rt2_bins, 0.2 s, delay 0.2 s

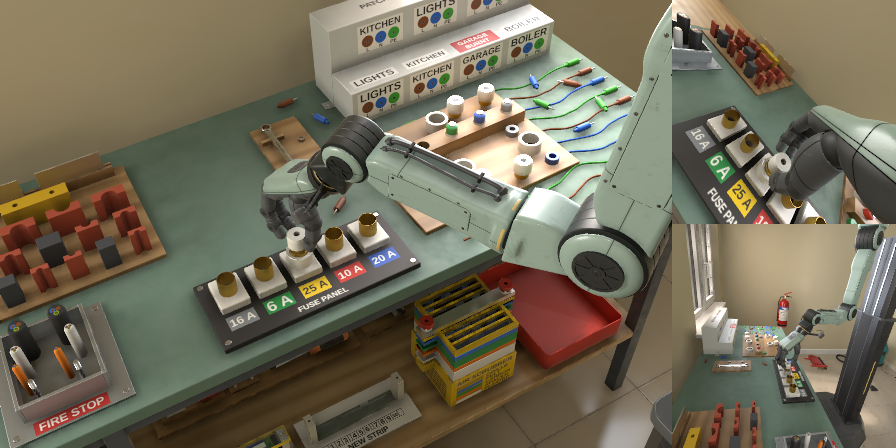R 521 240 90, 0 0 -100, 95 31 0, 35, tips 20 29 149, 31 83 150, 8 83 150, -13 49 80. Base. Camera -283 536 975, 64 -29 -71, -47 -88 -6

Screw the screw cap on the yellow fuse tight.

0 128 128 128 128 128 169 177 128 128 128 128 128 128 128 128 128 128 128 128 128 128 128
